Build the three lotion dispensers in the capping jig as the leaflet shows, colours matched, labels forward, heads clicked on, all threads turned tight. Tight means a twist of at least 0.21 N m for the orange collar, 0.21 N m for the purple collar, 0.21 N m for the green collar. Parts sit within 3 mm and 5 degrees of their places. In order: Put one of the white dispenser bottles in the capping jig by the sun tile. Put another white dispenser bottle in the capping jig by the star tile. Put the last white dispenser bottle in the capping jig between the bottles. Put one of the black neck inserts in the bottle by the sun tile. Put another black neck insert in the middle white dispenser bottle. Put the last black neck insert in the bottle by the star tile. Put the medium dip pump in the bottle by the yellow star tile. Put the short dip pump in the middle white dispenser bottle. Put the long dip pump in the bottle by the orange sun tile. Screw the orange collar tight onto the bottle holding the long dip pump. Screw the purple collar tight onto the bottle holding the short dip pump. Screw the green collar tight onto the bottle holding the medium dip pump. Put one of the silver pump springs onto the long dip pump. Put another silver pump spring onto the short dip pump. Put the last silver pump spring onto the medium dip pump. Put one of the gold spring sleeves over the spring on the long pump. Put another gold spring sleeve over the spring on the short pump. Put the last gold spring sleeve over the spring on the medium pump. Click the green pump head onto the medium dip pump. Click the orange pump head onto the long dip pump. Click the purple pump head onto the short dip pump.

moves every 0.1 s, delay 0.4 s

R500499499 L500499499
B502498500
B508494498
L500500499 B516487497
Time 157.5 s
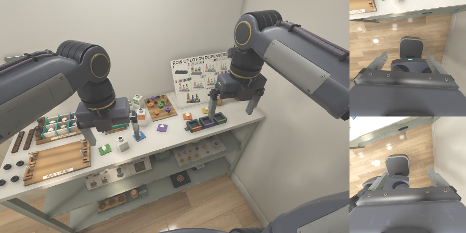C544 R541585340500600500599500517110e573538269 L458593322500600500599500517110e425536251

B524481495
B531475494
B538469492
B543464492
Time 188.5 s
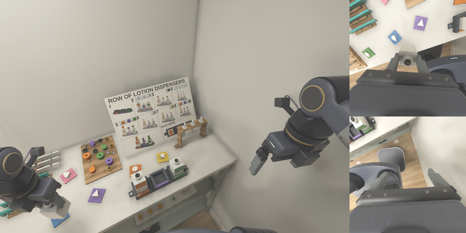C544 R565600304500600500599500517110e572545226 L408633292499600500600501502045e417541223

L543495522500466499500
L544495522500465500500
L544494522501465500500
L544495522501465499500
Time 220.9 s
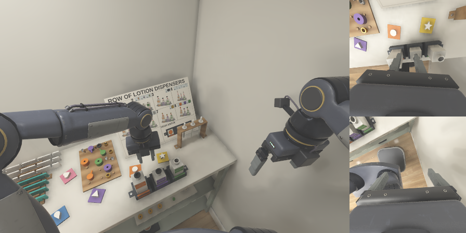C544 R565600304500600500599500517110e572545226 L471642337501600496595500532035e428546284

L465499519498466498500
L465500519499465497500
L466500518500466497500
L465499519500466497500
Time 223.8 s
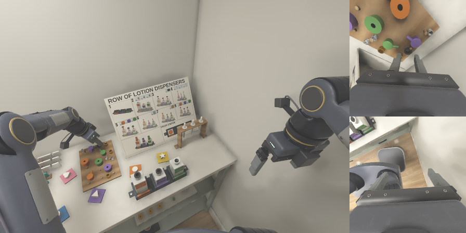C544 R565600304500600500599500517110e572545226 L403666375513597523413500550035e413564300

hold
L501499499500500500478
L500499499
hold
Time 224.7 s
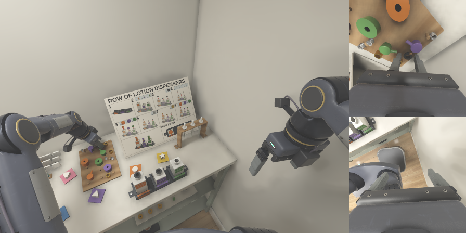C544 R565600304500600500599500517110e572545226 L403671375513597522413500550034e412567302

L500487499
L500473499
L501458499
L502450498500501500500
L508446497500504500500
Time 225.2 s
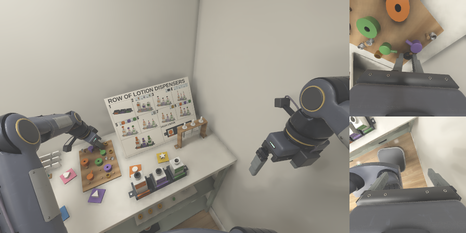C544 R565600304500600500599500517110e572545226 L403671375513597522413500550023e412567302

L516449494500507500500
L528458490499512500500e506482481
L539466486499517500500
L547481482500521500500
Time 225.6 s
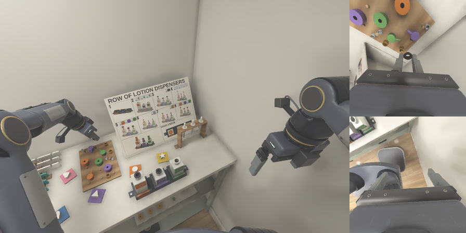C544 R565600304500600500599500517110e572545226 L404653375513597523414500551023e415560296

L551491481500523500500
L554497480500524500500
L554499480500524500500
L553500480500523500500
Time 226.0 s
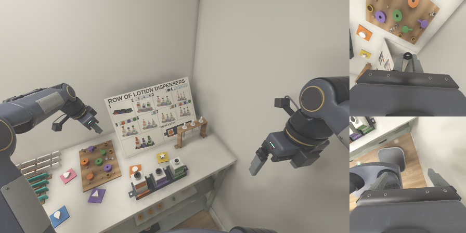C544 R565600304500600500599500517110e572545226 L416637371517597519425500566023e418552288

L553500480500523499500
L553501480499524499500
L552501480499524500500
L553500479500524500500
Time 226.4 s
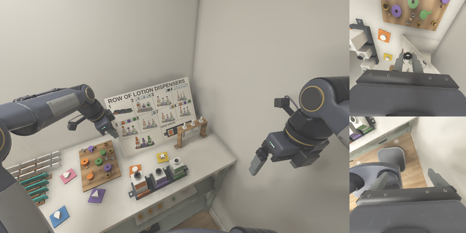C544 R565600304500600500599500517110e572545226 L438636363522597513452499588023e422548284

L553500479500523500500
L552500479500523500500
L552501480500524500500
L551500480500524499500
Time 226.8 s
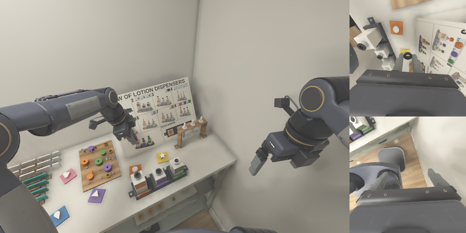C544 R565600304500600500599500517110e572545226 L460637355525597504484500599023e426546284

L551502480500523499500e517506513
L547508481500521500500e518509515
L542515483500519500500
L527520489500513500500
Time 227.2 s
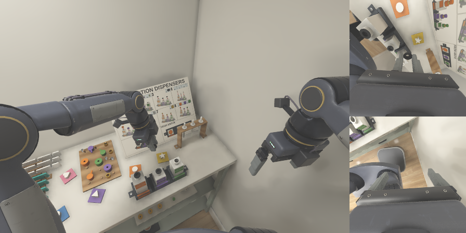C544 R565600304500600500599500517110e572545226 L482637347525597496518500598023e432546287

L511521495
L502514498
L499505499500500499500
hold
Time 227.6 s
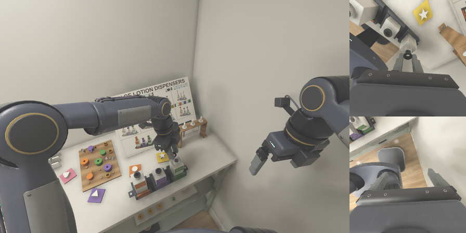C544 R565600304500600500599500517110e571545226 L499640340522597489543500590023e440549293

hold
L500501499
L500503499
L500503498
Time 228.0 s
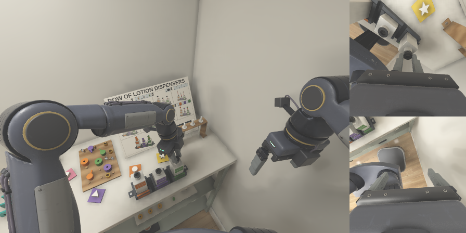C544 R565600304500600500599500517110e571545226 L502646339523597488548500588023e442551296

L499502499
L499501499
hold
hold
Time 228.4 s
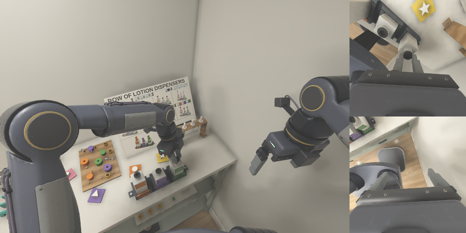C544 R565600304500600500599500517110e571545226 L502647339523597487548500588023e442552296

L499499499
L499496499
hold
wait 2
L499500499
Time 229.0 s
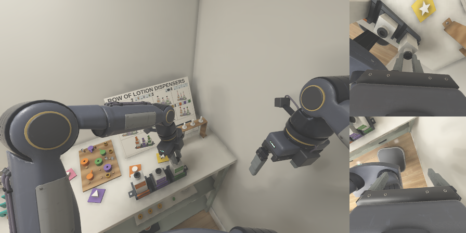C544 R565600304500600500599500517110e571545226 L502647339523597488548500588023e442552296

L499502499
L499503499
L499502499
L499501499
hold
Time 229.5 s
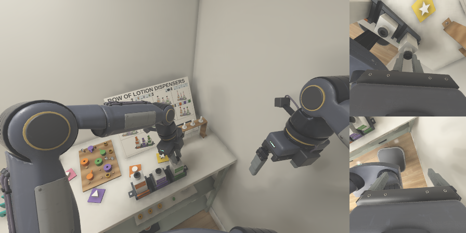C544 R565600304500600500599500517110e571545226 L502646339523597488548500588023e442551296

hold
L500503498
L500505498
L500508498
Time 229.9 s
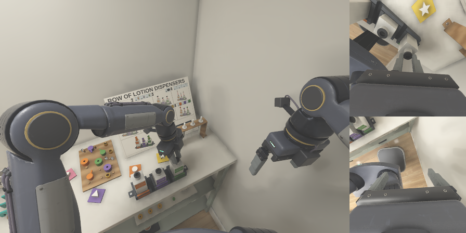C544 R565600304500600500599500517110e571545226 L502647339523597488548500588023e442552296

L500511498
L500513498
L500513498
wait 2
L500512498
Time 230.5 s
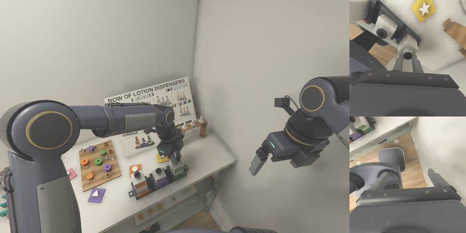C544 R565600304500600500599500517110e572545226 L502648339523597488548499588023e443552297

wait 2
L500506498
L500500498
L500498498
L500496498
hold
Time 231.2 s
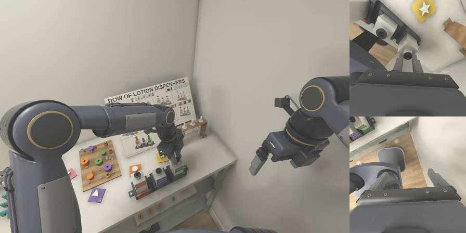C544 R565600304500600500599500517110e572545226 L502648340523597488548499588023e443552297

hold
hold
hold
hold
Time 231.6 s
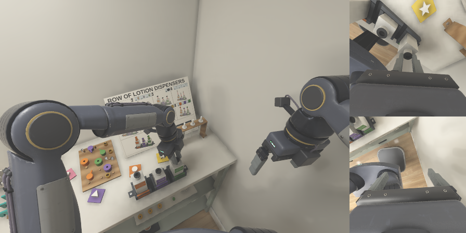C544 R565600304500600500599500517110e571545226 L502648339523597488548500588023e443552296

hold
L499499498
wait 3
L500501498
R498500500500500500460 L500503498500500500512
R494503508500500500460
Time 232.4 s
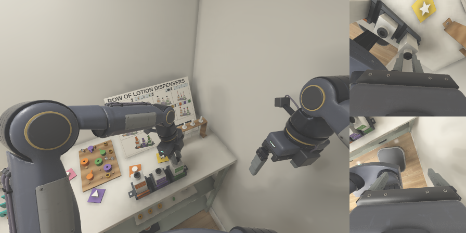C544 R565600304500600500599500517110e571545226 L502647339523597488548500588023e443552296

R489508518500500500460 L499499499
R483513530 L497488499
R478515538 L492476499
R476516542501500500460 L477472497501500502500
R475517543501500500460 L460476496501500503500
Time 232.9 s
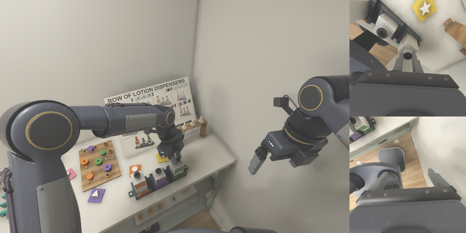C544 R564600305500600500599500517110e572544228 L502648339523597488548500588027e443552296

R475518543501500500460 L448484495502500503500
R475517542501500500465 L444493495502500503500
R476517541 L444497494501500504500
R476517542 L444497494501500504500
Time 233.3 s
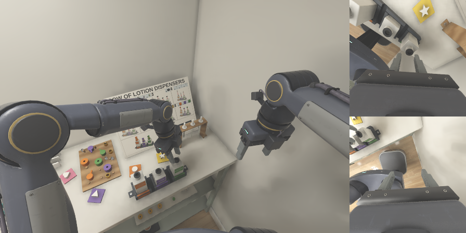C544 R556606320500600499599500517067e573539244 L498641338522597488548500588035e440549292

R476517542 L444496495502500503500
R476517542 L443496495502500503500
R476517542 L443497494502500504500
R476517542 L444497494502500504500
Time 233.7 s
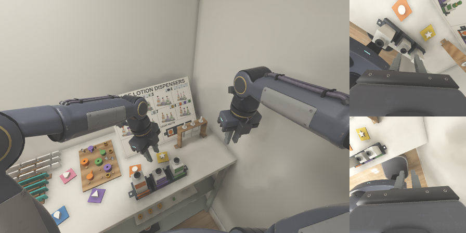C544 R546614338500600500599500517018e573538267 L476637336517598491548500588035e430544282

R477517542 L444496494501500504500
R477517543 L443496495501500504500
R478517542 L444497495502500504500
R478516539 L444497495502500504500
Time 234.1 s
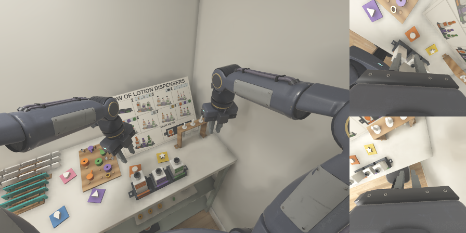C544 R536621356500600500599500517018e570542288 L453635335513599494548499588035e422542272

R483512530 L445496494502500504500
R489508521 L445496495502500504500
R495503510 L445496494502500504500
R499501503 L447497495502500503500
